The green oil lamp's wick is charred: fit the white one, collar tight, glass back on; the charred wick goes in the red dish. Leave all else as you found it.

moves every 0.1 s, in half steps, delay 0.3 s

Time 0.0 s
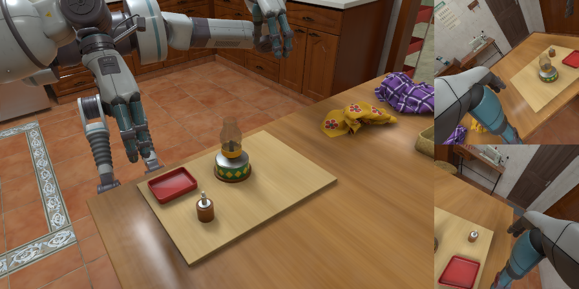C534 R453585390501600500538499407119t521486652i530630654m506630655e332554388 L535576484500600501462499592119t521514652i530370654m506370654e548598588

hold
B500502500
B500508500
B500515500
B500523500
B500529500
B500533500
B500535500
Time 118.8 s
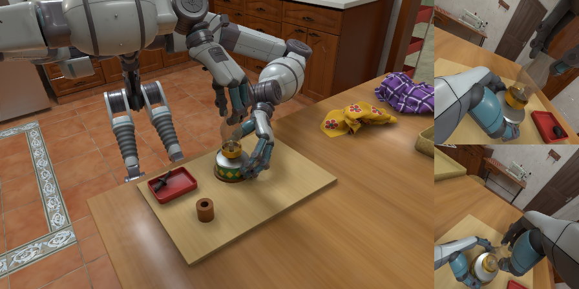C534 R503594419501600499554498416026t521533653i534581655m509577654e378535404 L504631421426547452446500584084t522493653i530389655m506389654e576619575

R500510500
R500510500t502512497i499493498m499497499
R500512500
R500512500
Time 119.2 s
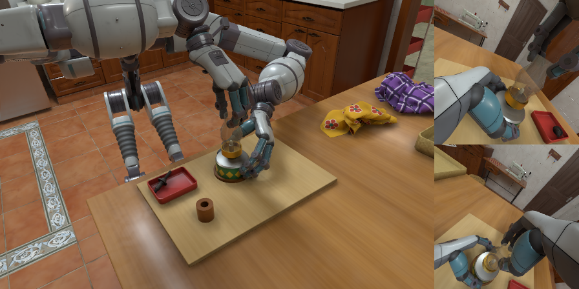C534 R503595419501600499554498416026t521533653i534581655m509577654e379536403 L504631421426547452446500584084t522493653i530389655m506389654e576619575

R500512500
R500510500
R500510500
R500508500
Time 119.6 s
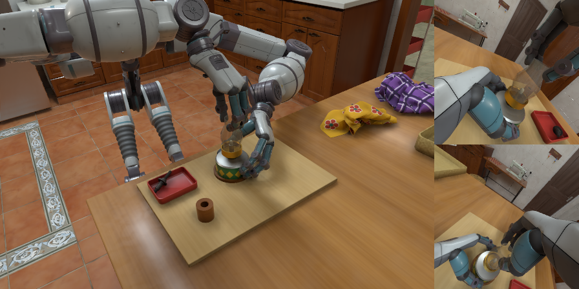C534 R503598419501600499554499416026t522533653i534582655m509577654e379538403 L504631421426547452446500584084t522493653i530389655m506389654e576619575

R500498500 L500500500
hold
hold
hold
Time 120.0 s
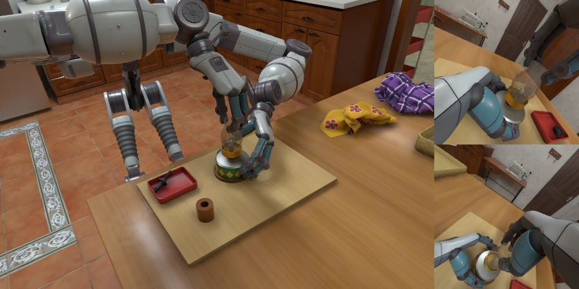C534 R503599419501600498554498416026t522533653i534581655m508577654e379538403 L504631421426547452446500584084t522493653i530389655m506389654e576619575

R500500500
hold
Rt501506499i499496499m500499500 Lt500491500i500505500m500504500
Rt501500500i500500501m500499500 Lt500499500i500500501m500500501
Rt500499500i500501500m500501500 Lt500501500i500499500m500499500
L500498500m500499500
R500500500t500499500i500501500m500502500 Lt500501500i500499500m500499500
Ri500501500m500502500 Lt500501500m500499500
Rt500495500i500505500m500506500 L500498500t500505500i500495500m500495500
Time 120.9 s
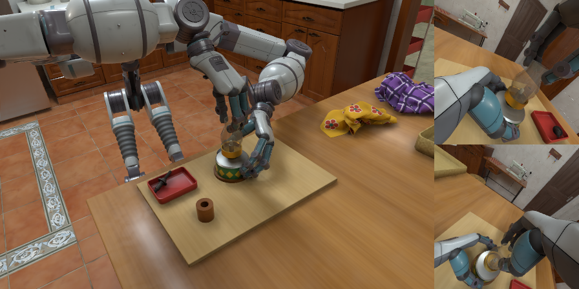C534 R503598419501600499554498416028t522531653i534583655m509578654e379538403 L504631421426547452446500584087t522495653i530388655m506388655e576619575

Rt500492500i500508499m500511500 Lt500510500i500492500m500492500
R500488500t500490500i500510500m500514500 L509494505t500512500i500489500m500490500
R500468500498500498500t500489500i499511500m500514500 L524484515t500511500i500489499m500489500
R498446500t500489500i499511500m500513500 L539474527t500509499i500492499m500490500
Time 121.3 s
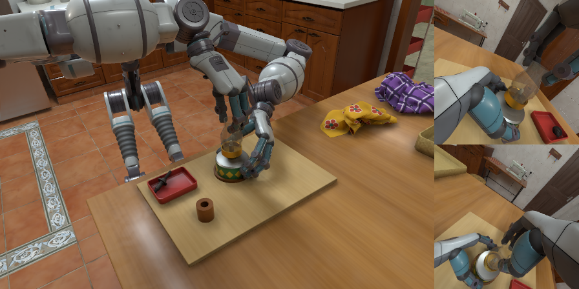C534 R503598419501600499554498416035t521529653i534586655m509582654e379538403 L504631421426547452446500584093t522498653i530384655m506385655e576619575

R492430499t500489500i500511500m500512500 L548468534
R474432495i500508500 L552466534
R449444486t500496500 L554460534
R426462481 L554448534i500499500
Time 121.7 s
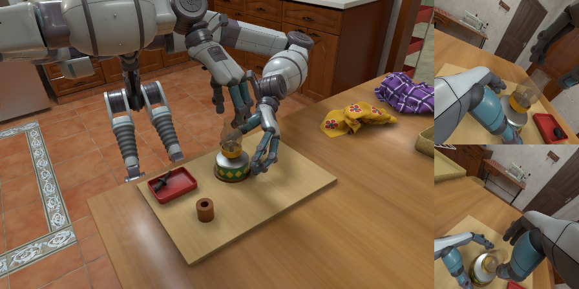C534 R503593419502600498554497416059t521518653i534598655m509597654e378536404 L508628424426547452446500584118t521511653i530372654m506373655e578612579

R412470476e407492505 L556434535
R416474480 L553432532
R435480484 L543444527
R461490491 L528464517500500500500
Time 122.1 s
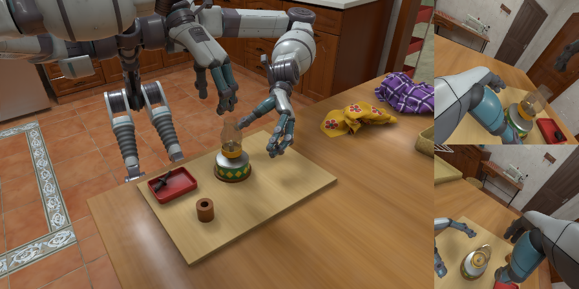C534 R492581416502600498554497416074t521510653i534605655m509605654e368532405 L521619432426547452446500584119t521513652i530370653m506370655e581590588

R485498494
hold
hold
hold
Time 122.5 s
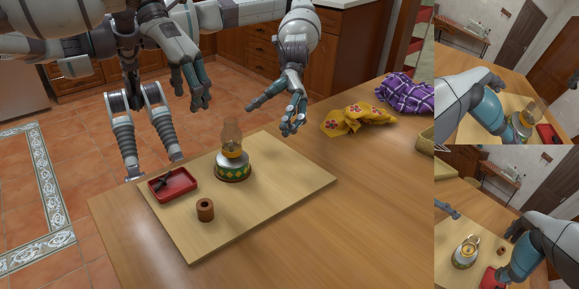C534 R480577413502600498554497416075t521510653i534605655m509605654e353532406 L528608437426547452446500584119t521513652i530370653m506370655e580569595

hold
hold
R500500500 L500500502
hold
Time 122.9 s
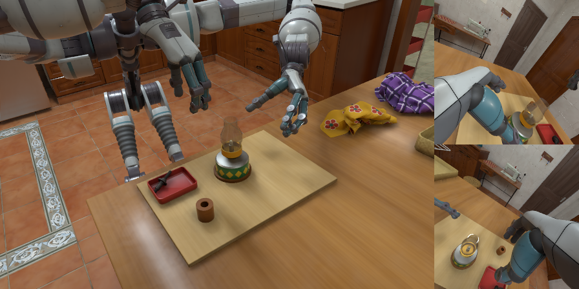C534 R480577413502600498554497416075t521510653i534605655m509605654e353532406 L528609437426547452446500584119t521513652i530370653m506370655e580569595

hold
hold
hold
hold
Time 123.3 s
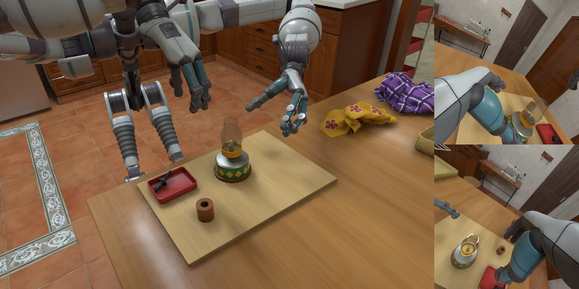C534 R480577413502600498554497416075t521510653i534605655m509605654e353532406 L528609437426547452446500584119t521513652i530370653m506370655e580568596

hold
hold
hold
hold
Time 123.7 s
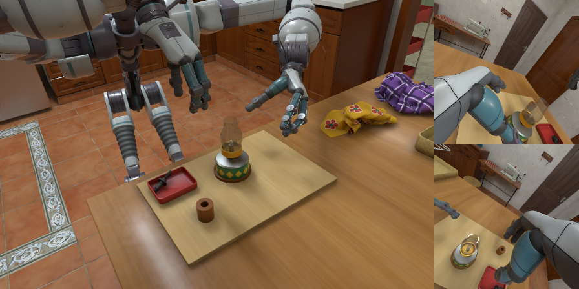C534 R480577413502600498554497416075t521510653i534605655m509605654e353531406 L528609437426547452446500584119t521513652i530370653m506370655e580568596

hold
hold
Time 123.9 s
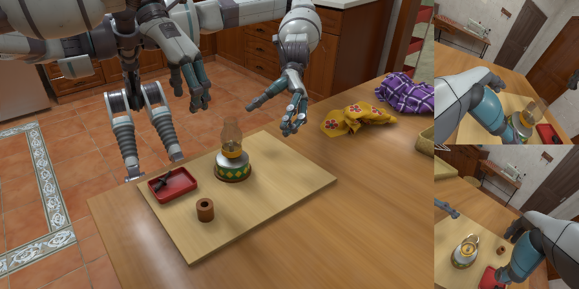C534 R480577413502600498554497416075t521510653i534605655m509605654e353531406 L528609437426547452446500584119t521513652i530370653m506370655e580568596

hold
hold
hold
hold
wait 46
done
